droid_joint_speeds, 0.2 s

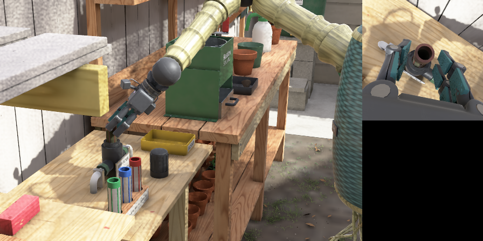R joints 121 40 49 114 -124 -49 -94, 827 -156 167, 67 5 -74, 9 -100 0, 52. Torso joints 656. Camera 504 1356 731, 8 -94 -34, -100 -8 1

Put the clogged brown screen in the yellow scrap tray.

[-0.08, -0.06, -0.02, -0.11, -0.05, 0.07, 0.02, 0.53, 0.000]
